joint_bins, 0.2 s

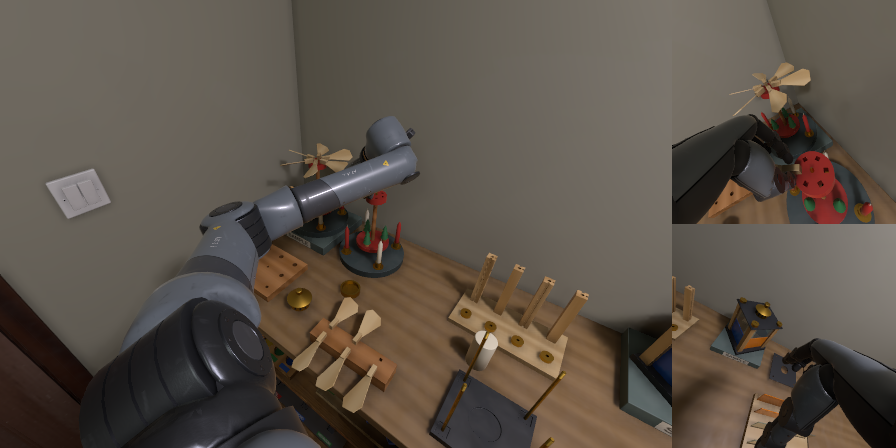R joints 64 93 -49 109 -98 67 -142, 549 -256 1149, 0 0 -100, 100 0 0, 96, tips 17 -13 122, 29 106 123, 6 107 125, -18 107 121. L joints 31 69 -19 84 37 -98 113, 586 600 1060, 27 -1 -96, 22 -97 7, 3, tips 16 -33 124, 25 -60 125, 6 -45 64, -14 -43 57. Torso joints 701. Base. Head 54 36. Camera 102 71 1472, 48 65 -59, 81 -59 0

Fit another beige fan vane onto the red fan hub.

128 128 128 128 128 128 128 255 128 128 128 128 128 128 128 128 128 128 128 128 128 133 133 133 131 122 124 11 129 129 128 128 127 128 128 129 131 128 129 131 128 128 128 128 128 128
